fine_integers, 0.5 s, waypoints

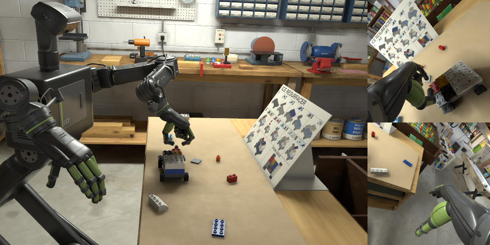R 355 -421 188, 0 0 -100, 100 0 0, 96, tips 15 -12 123, 21 106 124, 4 106 125, -13 107 122, -28 104 102. L 454 75 95, 1 3 -100, -95 -30 -2, 13, tips 17 -27 107, 17 -66 109, 7 -44 65, -10 -43 57, -22 -42 52. Base. Camera 710 -975 563, -21 92 -33, 97 24 5
35532,-42107,18762,-22199,-22204,16,9600,1496,-1204,12306,2111,10565,12424,395,10633,12532,-1254,10669,12163,-2815,10436,10223,45373,7500,9464,-25143,18384,97,1337,1745,-2687,10696,1723,-6618,10851,655,-4429,6455,-965,-4251,5730,-2194,-4182,5207,0,0,0

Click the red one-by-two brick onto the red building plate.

35543,-42109,18751,-22210,-22214,15,9600,1492,-1200,12307,2113,10562,12425,393,10631,12533,-1256,10666,12164,-2816,10434,10224,53196,6039,10264,-20473,23668,84,1269,1753,-2764,10691,1753,-6648,10746,655,-4319,7345,-962,-3946,6302,-2074,-3922,5841,-1,-1,2
